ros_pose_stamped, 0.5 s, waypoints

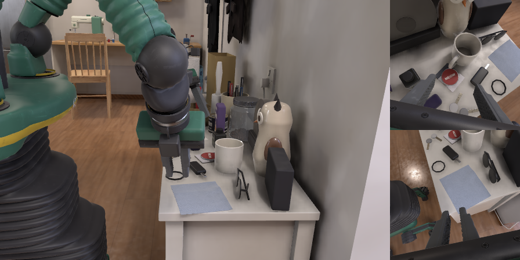R 448 -253 119, 14 50 -85, 98 -20 4, 20. L 536 103 127, 37 -40 -84, -72 -70 1, 76. Base. Camera 392 -855 397, 14 94 -31, 99 -14 3
right_pose: {position: {x: 0.4478, y: -0.2526, z: 0.1190}, orientation: {x: -0.744, y: -0.611, z: -0.220, w: 0.157}}
right_gripper: {position: 0.0199}
left_pose: {position: {x: 0.5359, y: 0.1034, z: 0.1267}, orientation: {x: 0.885, y: -0.372, z: 0.255, w: 0.116}}
left_gripper: {position: 0.0756}
base: {forward: 0.0000, left: 0.0000, turn_left: 0.000}

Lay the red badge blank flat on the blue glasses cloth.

right_pose: {position: {x: 0.4606, y: -0.2428, z: 0.1041}, orientation: {x: -0.722, y: -0.649, z: -0.178, w: 0.159}}
right_gripper: {position: 0.0169}
left_pose: {position: {x: 0.5427, y: 0.1096, z: 0.1173}, orientation: {x: 0.894, y: -0.364, z: 0.241, w: 0.100}}
left_gripper: {position: 0.0716}
